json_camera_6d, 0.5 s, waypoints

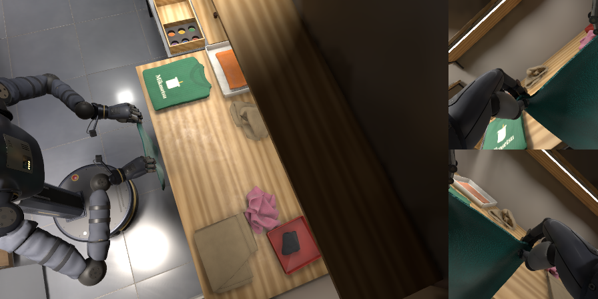R -328 62 1163, 36 3 93, 77 -57 -28, 0, tips 14 45 121, 20 57 125, 5 57 125, -13 51 122, -27 54 110. L -400 -130 1220, 44 22 87, -89 25 38, 0, tips 16 -47 121, 22 -57 126, 4 -55 125, -12 -51 122, -28 -52 109. Base. Camera 2136, 7 -31 -95
{"right": {"position": [-0.328, 0.062, 1.163], "rotation": [-0.526, -0.818, 0.231, 0.769, -0.574, -0.282], "gripper": 0.000, "thumb": [0.014, 0.045, 0.121], "index": [0.020, 0.057, 0.125], "middle": [0.005, 0.057, 0.125], "ring": [-0.013, 0.051, 0.122], "little": [-0.027, 0.054, 0.110]}, "left": {"position": [-0.400, -0.130, 1.220], "rotation": [0.132, 0.943, -0.307, -0.889, 0.249, 0.383], "gripper": 0.000, "thumb": [0.016, -0.047, 0.121], "index": [0.022, -0.057, 0.126], "middle": [0.004, -0.055, 0.125], "ring": [-0.012, -0.051, 0.122], "little": [-0.028, -0.052, 0.109]}, "base": [0.000, 0.000, 0.000]}

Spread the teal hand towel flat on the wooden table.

{"right": {"position": [-0.329, 0.062, 1.163], "rotation": [-0.526, -0.818, 0.232, 0.769, -0.574, -0.282], "gripper": 0.000, "thumb": [0.021, 0.076, 0.102], "index": [0.020, 0.035, 0.115], "middle": [0.005, 0.046, 0.120], "ring": [-0.013, 0.052, 0.122], "little": [-0.028, 0.055, 0.110]}, "left": {"position": [-0.400, -0.130, 1.220], "rotation": [0.133, 0.943, -0.306, -0.890, 0.249, 0.383], "gripper": 0.000, "thumb": [0.021, -0.077, 0.102], "index": [0.019, -0.033, 0.115], "middle": [0.005, -0.045, 0.119], "ring": [-0.012, -0.051, 0.122], "little": [-0.028, -0.053, 0.109]}, "base": [0.005, 0.000, 0.000]}
